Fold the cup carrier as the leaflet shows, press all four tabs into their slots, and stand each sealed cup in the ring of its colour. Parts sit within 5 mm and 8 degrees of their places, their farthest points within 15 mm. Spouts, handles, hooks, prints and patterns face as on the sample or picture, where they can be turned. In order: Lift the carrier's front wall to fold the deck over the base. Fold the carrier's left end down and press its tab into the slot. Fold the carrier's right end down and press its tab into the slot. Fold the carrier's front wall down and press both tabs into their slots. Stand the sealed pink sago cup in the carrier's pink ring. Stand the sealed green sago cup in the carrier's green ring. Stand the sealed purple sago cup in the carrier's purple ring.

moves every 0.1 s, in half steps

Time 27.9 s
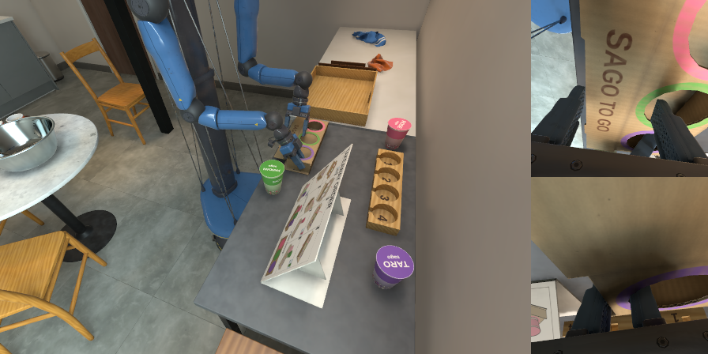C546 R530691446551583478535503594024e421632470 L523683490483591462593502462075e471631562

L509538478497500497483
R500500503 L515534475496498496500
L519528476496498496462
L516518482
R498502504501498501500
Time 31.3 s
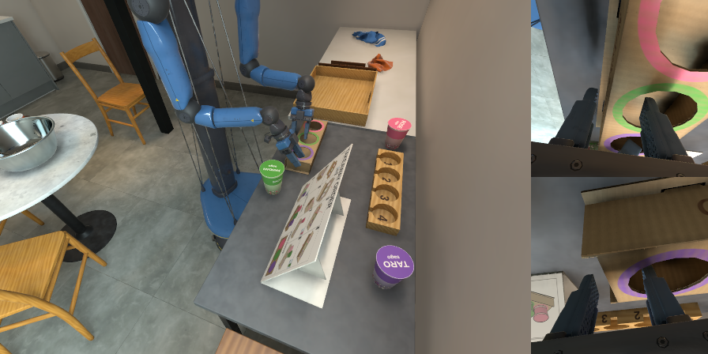C546 R525684448551583478535504594050e415632470 L530683488487590459594498465049e473631560

R444414496499502493500 L585450511489468497500
R441412476497502489529 L613472498483452494508
R433424461495502486500 L625482495482446495500
R425438453495504483505 L627484495482446495507
R415464448495506480500 L627484495482446492500
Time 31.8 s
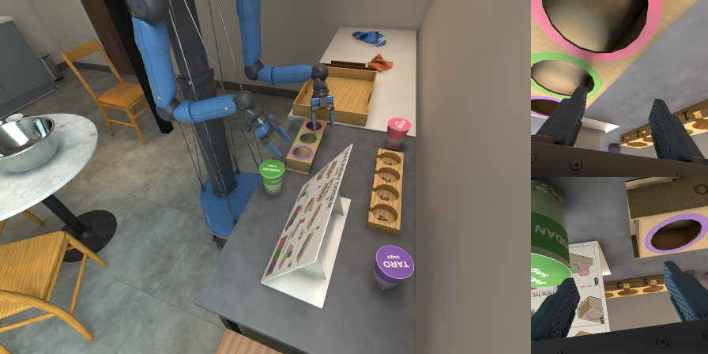C546 R507662442560576475537502593094e395630475 L559674489511583446599492507071e480632554

R407488445494506479500 L625482498482446492507
R408510446492506480500 L625482498482446492500
R419524452493506481500 L626482499482446492507
R440524463495504486500 L627482501480446494500
R460518475496504490500 L627484501480446494507
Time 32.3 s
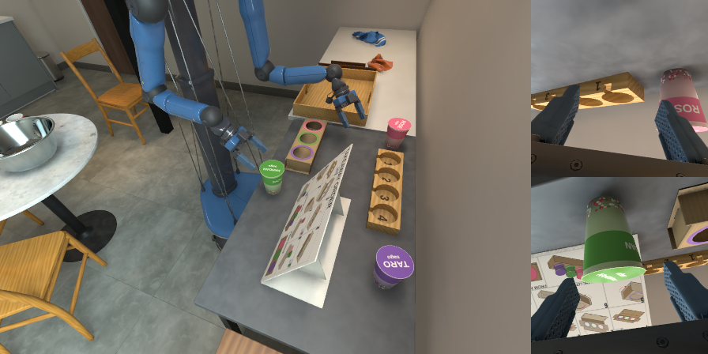C546 R485664429571563468541500591094e380622496 L594669489544572446582493556084e494632549

R481510485 L623484502482446492500
L612484502483450494503
L585486500486462494500
L558490500490474495500
L528494501496486498500
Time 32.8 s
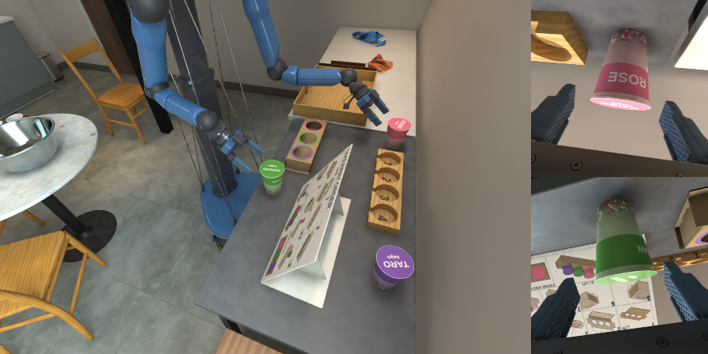C546 R482666427572561467542500591094e381621499 L620666489566562458554500584094e507629543

hold
L499500499
hold
hold
hold
L512512492
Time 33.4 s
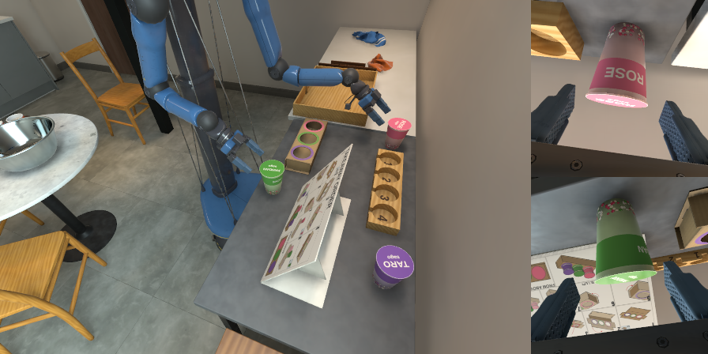C546 R482666427572561467542500591094e381621499 L622666489567562459552500585094e508628543

L526526484
L539536477
R500500500 L548544472
L546542470
L540536476
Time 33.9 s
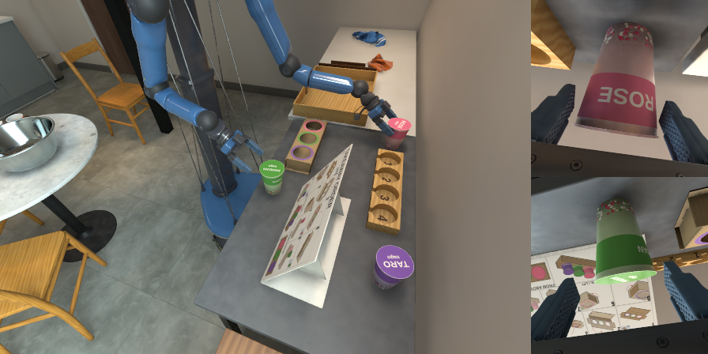C546 R482666427572561467542500591094e381621499 L633676482567562459552500585094e520623537

L530528482
L522520488
L510510493
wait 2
L500500500500500500497
hold
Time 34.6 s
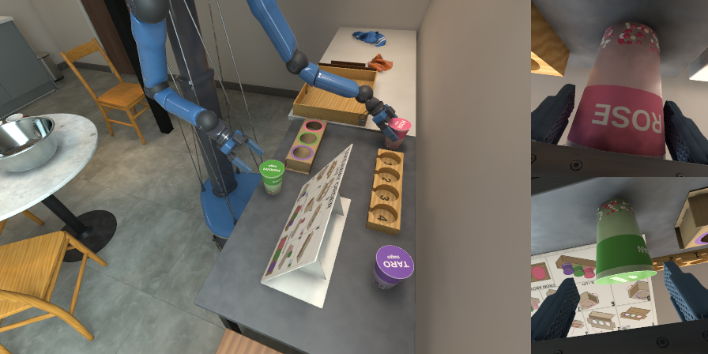C546 R482666427572561467542500591094e381621499 L637680479567562459552500585094e528618533

hold
hold
L500498500500500500497
hold
L500498500500500500497
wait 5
L500496500
hold
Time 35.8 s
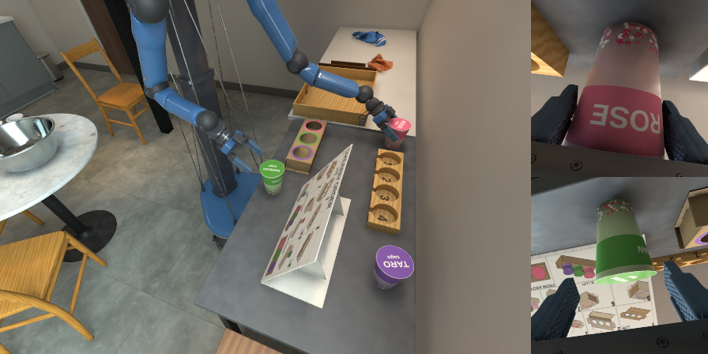C546 R482666427572561467542500591094e381621499 L637680479567562459552500585089e528618533

hold
L499480501
L499462501
L499440501
L493424501
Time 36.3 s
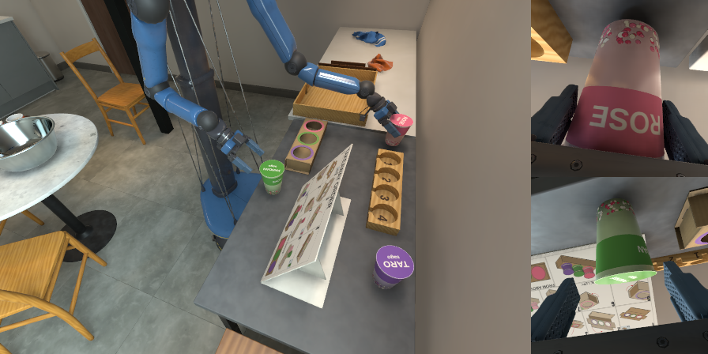C546 R483666427572561467542500591094e381621499 L637673479567562459552500585089e526620534

L474420508499498499500
L450428514
L423456523501496499500
L406482528501494499500
L394498531500494500500
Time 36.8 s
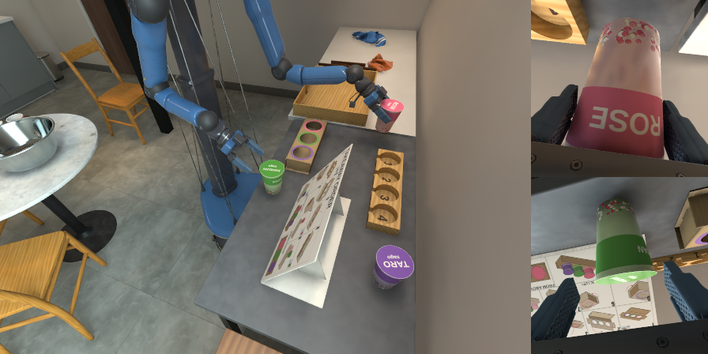C546 R482666427572561467542500591094e381621499 L621659484568562462549499587089e509628541

L394500531499494499500
L394504531499494499500
L394504531500494500500
L394502531500494500500
L394502531
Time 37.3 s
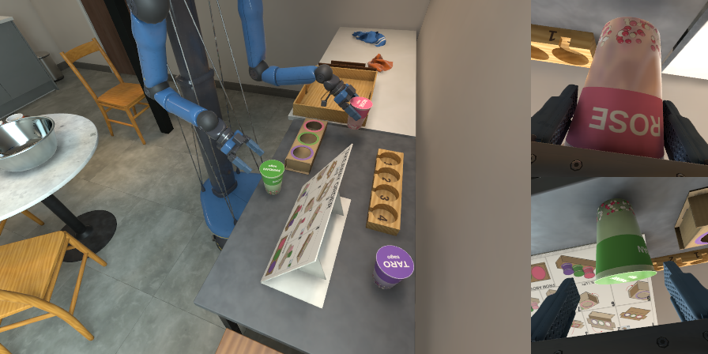C546 R482666427572561467542500591094e381621499 L593660493571562466544500590089e482632553

L393502532500496500500
L393502532500494500500
L394502531500494500500
L397504531499494499500
L404504527499496499500
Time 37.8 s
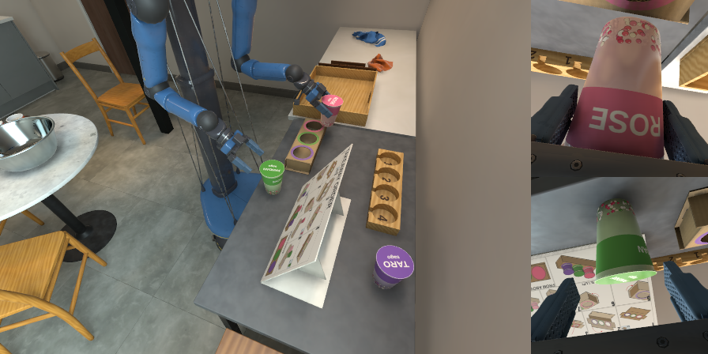C546 R482666427572561467542500591094e381621499 L564660502573562470539500592089e460627572

L417502523500496500500
L440500518
L460502513
L479502506500500500500
hold
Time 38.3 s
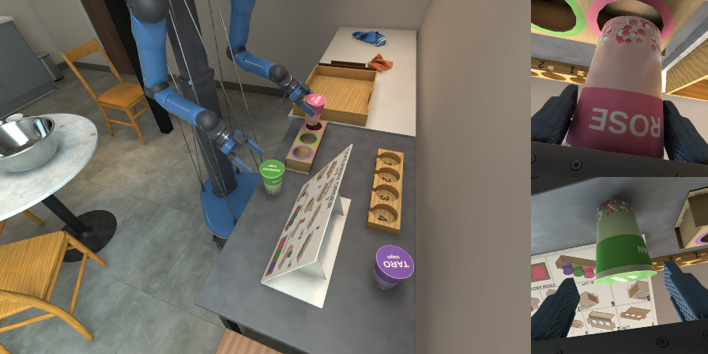C546 R482666427572561467542500591094e381621499 L549661507573562471537500593089e457621586

hold
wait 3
L497498500
hold
hold
hold
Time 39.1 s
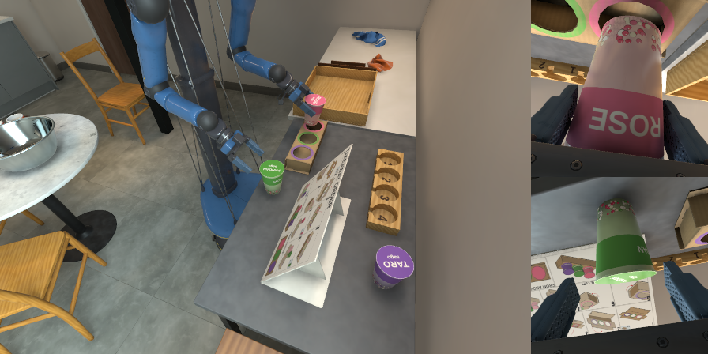C546 R482666427572561467542500591094e381621499 L549661507573562471537500593089e457621586

R513512496 L507510499
R529526490 L516522496
R543536484 L510532496499500499500
R550542480 L501538499497500494500
R550542480 L496542501497500491500
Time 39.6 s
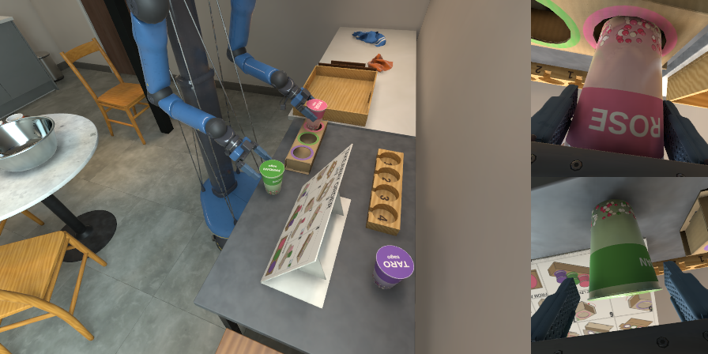C546 R491673424572561467542500591094e386626491 L551668506574560471537500593089e457622584

R543536481 L491540503496500490500
R533528485 L491534503496500490500
R523518489500500500497 L493528504
R511510495 L496522501499500499500
L499518499500500500506
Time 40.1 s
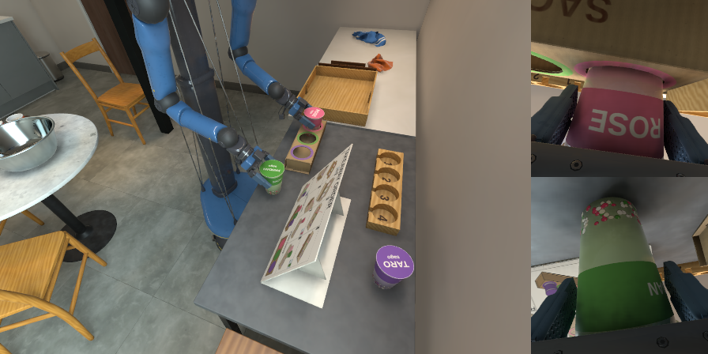C546 R500680420572561467542500591094e393629485 L550678507578554469537500593089e459622586

L500510500
R499498501500500500497
hold
R500500500500500500497
hold
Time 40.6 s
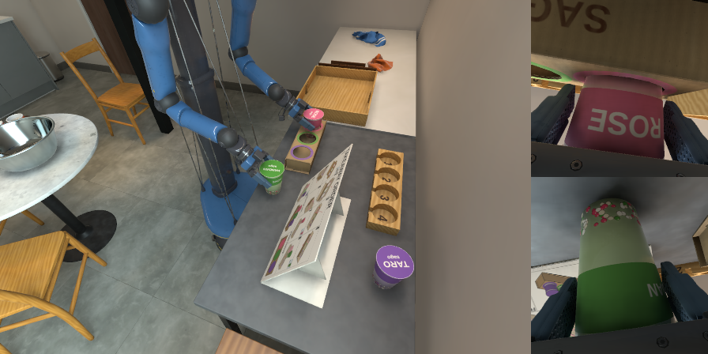C546 R499680420572561467542500591088e393629485 L550679506578555470537500593094e459623585

hold
R500484500 L483488508
R500464500 L466474513
R500436500 L453460517
R501420507499496499500 L450446520
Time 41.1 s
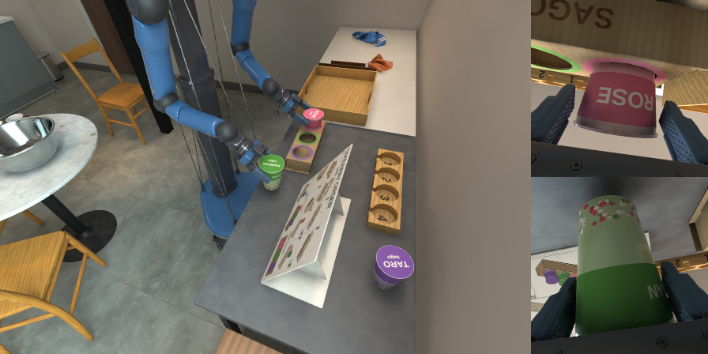C546 R499671420572562467542500591088e392629485 L542673509578555470537499593094e460619594

R516420529499488499500 L479428509501502504500
R531432548500480500500 L514420495504506507500
R535460552500478500500 L541442486508508512500
R534486550500478497500 L557470479509510516500
R534498550501478499500 L566482476509512516500
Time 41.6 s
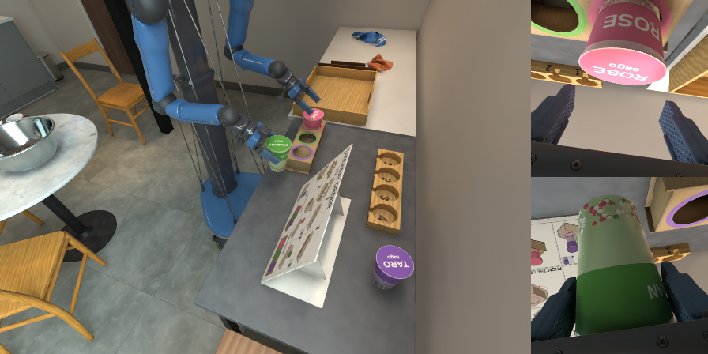C546 R507660433577561481524500597088e392629482 L550658507570564468543498590094e454620586

R537500556500476500500 L565480491512516522500
R541500566499472499500 L563474509516522529500
R545500573499470499500 L550470521516526532500
R549500581500466500500 L526472533515522527500
R551500584500464500500 L503480535514516520500
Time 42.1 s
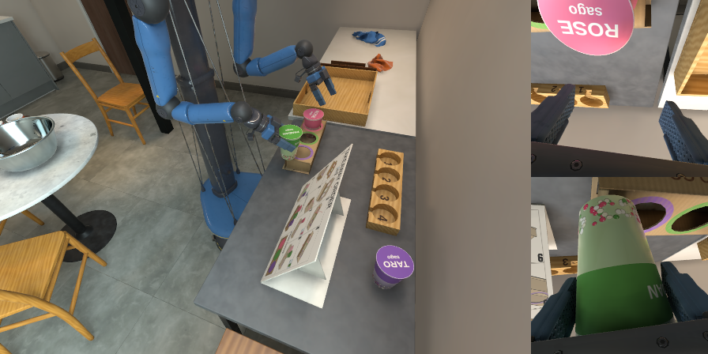C546 R520661452579562503496500600088e396631476 L562651511545583467560499580094e466630560

R549498583500464500500 L497492520507508510500
R547498585501464499500 L497498506
R547500585501464499500
R547500585500466500500
R546500581500466500500
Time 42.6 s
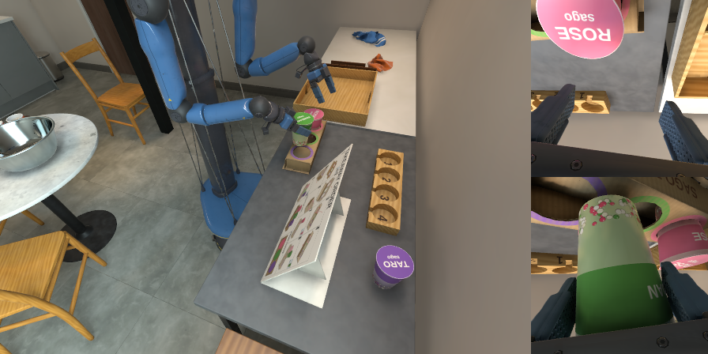C546 R533661476573562528464500593088e409632471 L562651513542585468561500579094e468631558

R539500570500470500500
R530498552500478500500
R519496534501486499500
R507498516501492499500
hold
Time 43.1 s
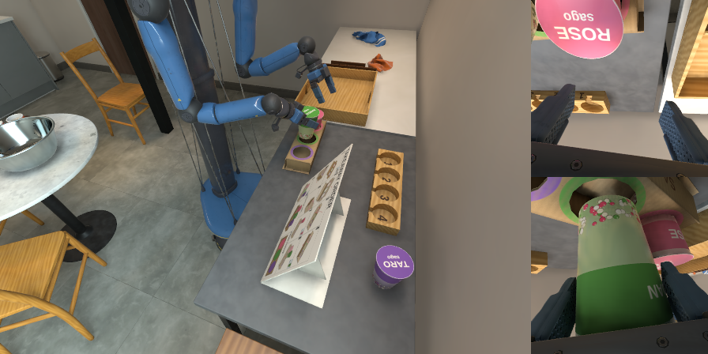C546 R539662486568561540450500586088e419632470 L562651513542585468561500579094e468631558

hold
R499496499
hold
R500498500
R504508502
R507520504
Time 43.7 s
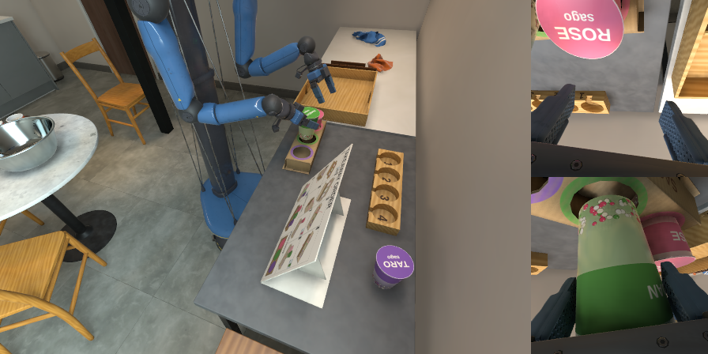C546 R540663486568561540450500587088e420632470 L562651513542585468561500579094e468631558

R504530504500500497500
R500538500502500496500
R496542498503500494500
R494540497503500494500
R494536497503500494500
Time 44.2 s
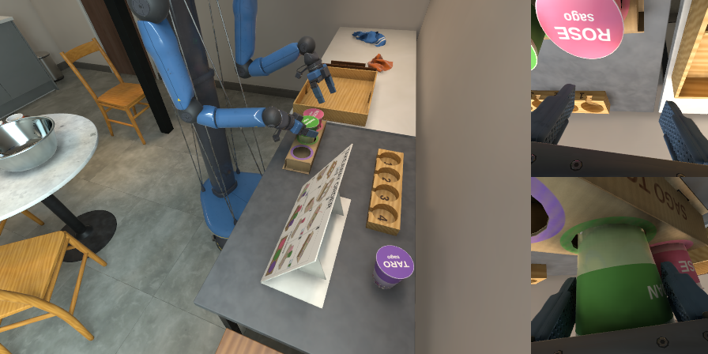C546 R540674486571558541450500586088e419632470 L562651513542585468561500579094e468631558

R496528498
R497524500
R500520500500500500506
R499510501
hold
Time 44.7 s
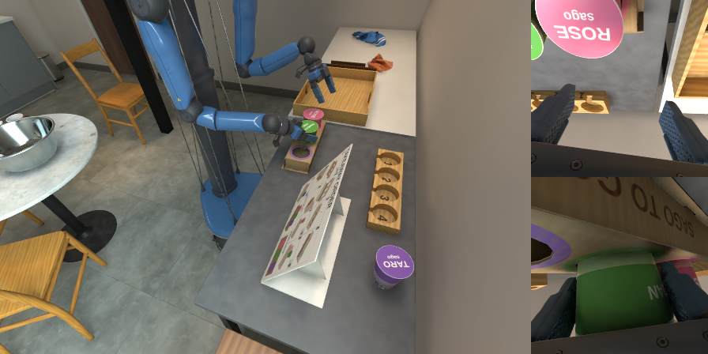C546 R540679486572556541450500587088e419632470 L562651513542585468561500579094e468631558

hold
hold
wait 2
R499500499
hold
hold
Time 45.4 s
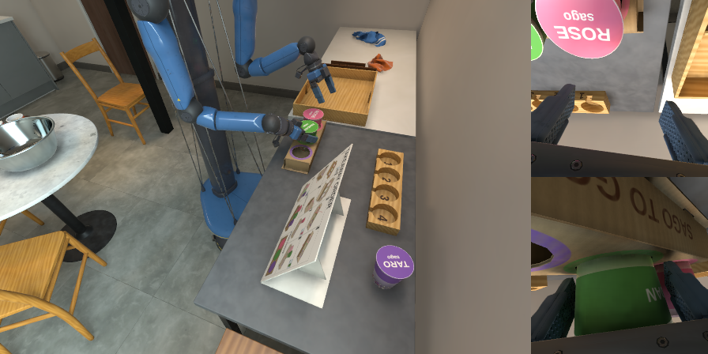C546 R539680486571557541450500587094e419632470 L562651513542585468561500579094e468631558

hold
R485486492
R467472482
R451456472
R443442466
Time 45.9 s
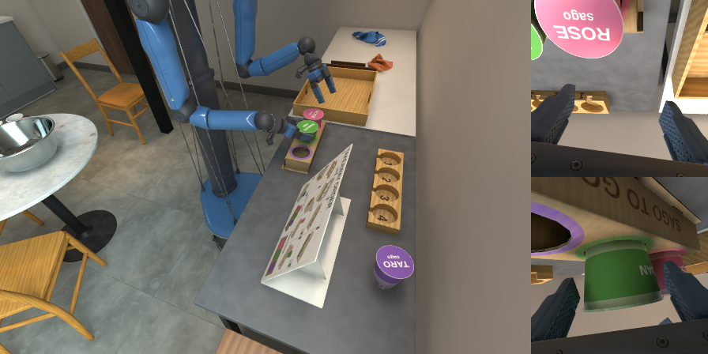C546 R531672481571557541450500587094e412632471 L562651513542585468561500579094e468631558

R439424459500504500500
R439412447501508501500
R441424423501518501500
R443442399500530503500
R442452387501536504500
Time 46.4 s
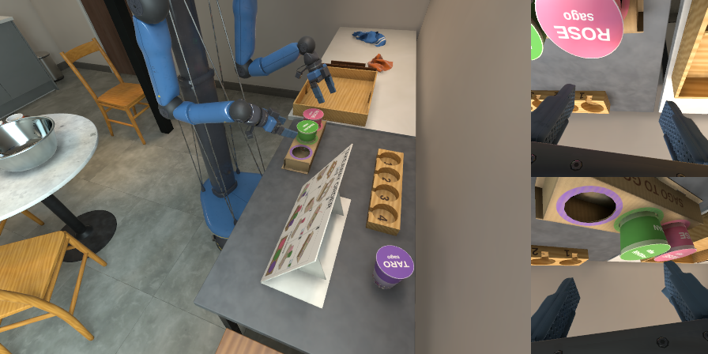C546 R515653460576558529465499594094e399631477 L562651513542585468561500579094e468631558

R444456382501536504500
R444458382500538506500
R444460382500538506500
R441460382500538503500
R441458382500538503500
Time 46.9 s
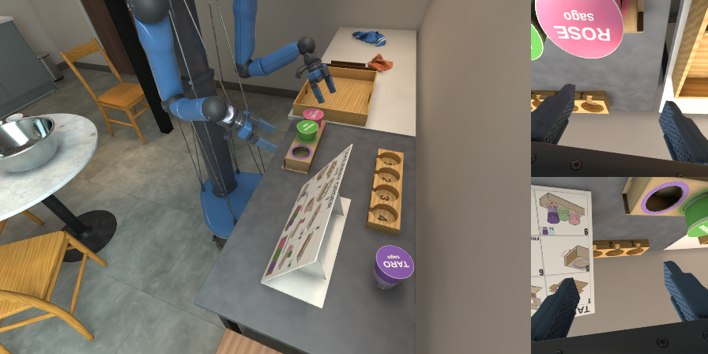C546 R498641429580561502500498600094e400630484 L562651513542585468561500579094e468631558

R440458381500538506500
R441458379500538506500
R440458381500538506500
R440458381500538506500
R440458381500538503500
